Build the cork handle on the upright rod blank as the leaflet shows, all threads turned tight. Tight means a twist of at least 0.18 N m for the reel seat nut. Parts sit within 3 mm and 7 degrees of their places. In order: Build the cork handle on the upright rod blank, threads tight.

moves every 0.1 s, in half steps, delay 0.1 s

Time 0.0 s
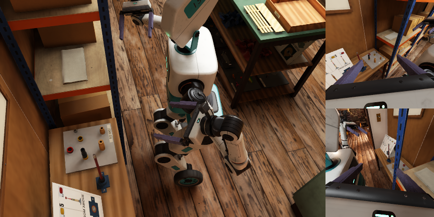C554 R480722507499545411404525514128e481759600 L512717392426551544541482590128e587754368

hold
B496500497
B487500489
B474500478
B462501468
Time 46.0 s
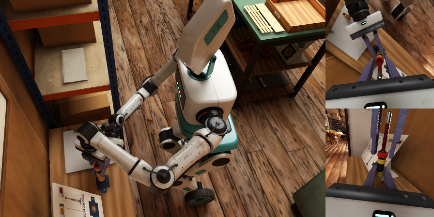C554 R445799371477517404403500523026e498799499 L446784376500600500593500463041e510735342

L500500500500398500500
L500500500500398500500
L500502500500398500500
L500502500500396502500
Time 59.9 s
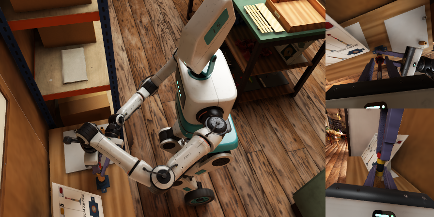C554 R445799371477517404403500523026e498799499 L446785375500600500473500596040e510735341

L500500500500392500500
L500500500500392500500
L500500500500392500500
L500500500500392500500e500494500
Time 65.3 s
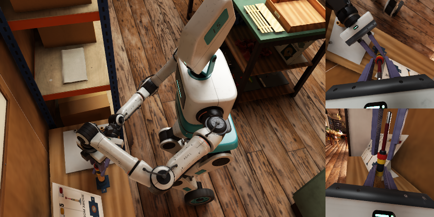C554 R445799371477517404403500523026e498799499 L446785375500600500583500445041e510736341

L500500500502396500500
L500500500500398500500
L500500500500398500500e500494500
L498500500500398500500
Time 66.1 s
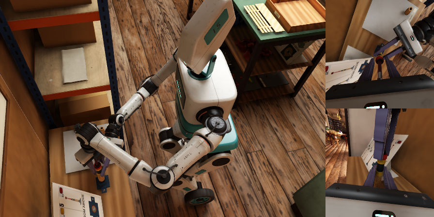C554 R445799371477517404403500523026e498799499 L446785376500600500556500583041e510736341

L500500500500398500500
L500500500500398500500
L500500500500398500500e500494500
L500500500500398500500
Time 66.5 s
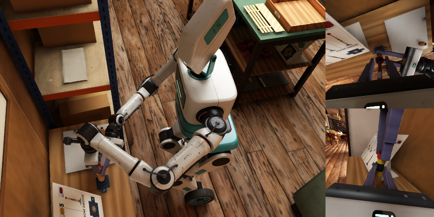C554 R445799371477517404403500523026e498799499 L446785376500600500482500598041e510736341

L500500500500398500500
L500500500500398500500
L500500500500396500500
L500500500500396500500
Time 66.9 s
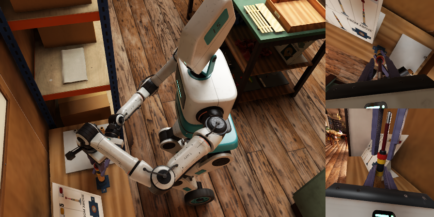C554 R445799371477517404403500523026e498799499 L446785375500600500418500557041e511735341

L500500500500398500500
L500500500500398500500
L500500500500398500500e498494502
L500500500500404498460
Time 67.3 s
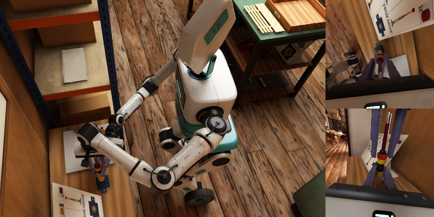C554 R445799371477517404403500523026e498799499 L446785375500600500401500483041e511735341

L500500500500436500500
L500500500500470500500
L500500500
hold
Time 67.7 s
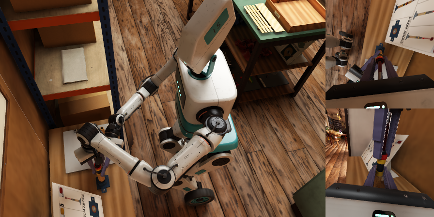C554 R445799371477517404403500523026e499798499 L446785375500600500422500438029e511735341

hold
hold
hold
L500500500500546500500
L500500500500592500500
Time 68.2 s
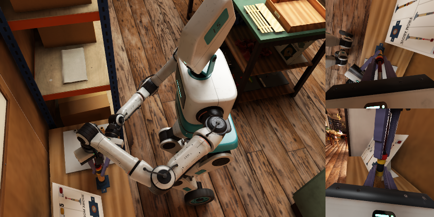C554 R445799371477517404403500523026e499799499 L446785375500600500414500449029e511735341

L500500500500608498500
L500500502500608498500
L502500502500610500500
L502500502500610500500
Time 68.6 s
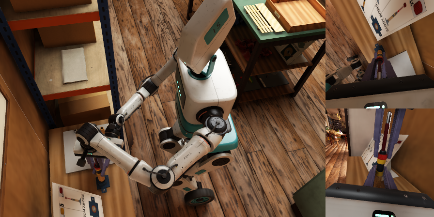C554 R445799371477517404403500523026e499798499 L446785375500600500402500518029e510735341

L502500500500610500500
L502500500500610498500
L502500500500610498500
L502500500500610498500
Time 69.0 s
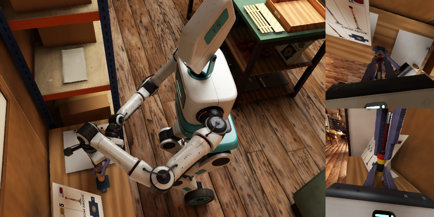C554 R445799371477517404403500523026e499798499 L446785375500600499447500585029e510736341

L502500500502610498500
L502500500502610498500
L502500500500610498500e504492499
L502500500500610500500
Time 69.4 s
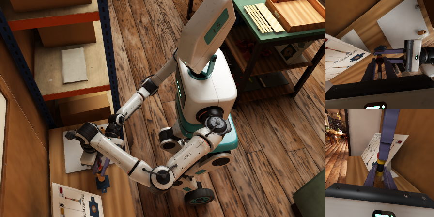C554 R445799371477518404403500523026e498798499 L446785376500600499527501596029e510736341

L502500500502610498500
L502500498502610498500
L502500500500610498500
L502500500500610498500
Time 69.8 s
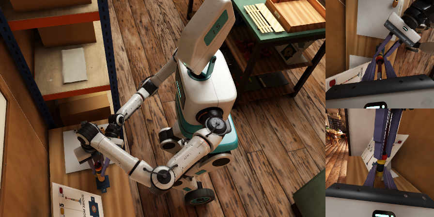C554 R445799371477518404403500523026e498799499 L446785376499600500590501544029e511735341

L502500500500610498500
L502500498500610498500
L502500498500610498500
L500500500500608498500
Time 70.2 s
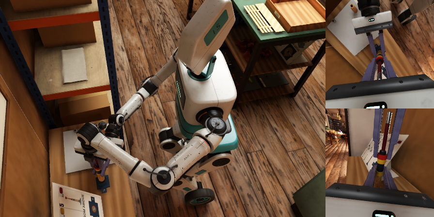C554 R445799371477518404403500523026e498800499 L446785376499600500593501463029e511736341

L500500500500608498500
L500500500498610500500
L500500500500610500500
L500500500500602500500
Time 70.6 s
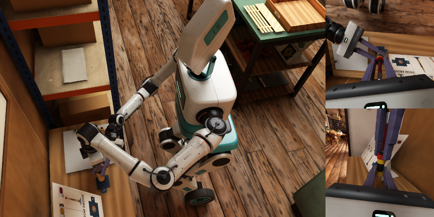C554 R445799371477517404403500523026e498800499 L446785376500600500536500407029e510737341

L500500500500564500500
L500500500500524500500
R500500500500500500500
hold
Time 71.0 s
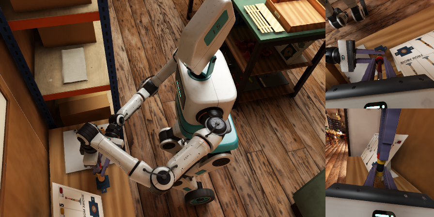C554 R445799371477517404403500524026e499800499 L446786376500600500498500400029e510737341

hold
L500500500500522500500
L500500500500542500500e500490500
L500500500500532500500
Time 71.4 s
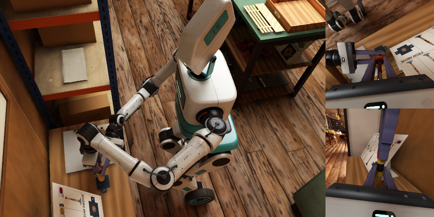C554 R445799371476517404403500524026e499800499 L446786375500600500488500401029e510737341

hold
hold
L500498500500502500513
hold
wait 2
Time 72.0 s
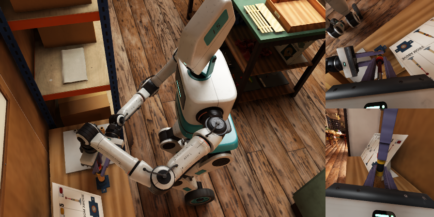C554 R445799371476517404403500524026e499800499 L446786375500600500479500402028e511736341

hold
hold
L500502500500494500500
L500502500500464500500
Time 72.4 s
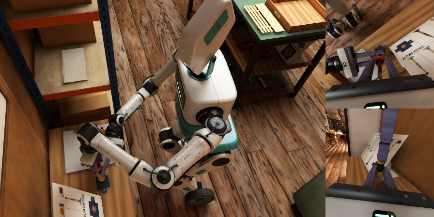C554 R445799371477517404403500523026e499799499 L446785375500600500479500402041e511736341

L500500500500434500500
L500500500500420500500
L500500500500416500500
L500500500500416500500
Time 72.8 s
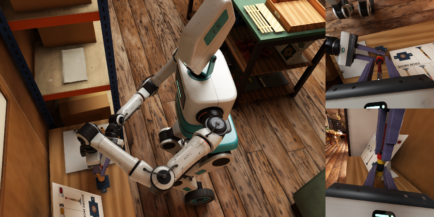C554 R445799371477517404403500523026e499800499 L446785375500600500535500406041e511736341

L498500500500422500460
L500500500500446500500
L500500500500474500500
hold
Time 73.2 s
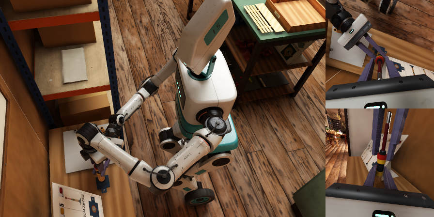C554 R445799371477517404403500523026e499800499 L446785375500600500570500428035e510736341

hold
L500500500500500500500
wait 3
L500502500500512500500
L500502500500524500500
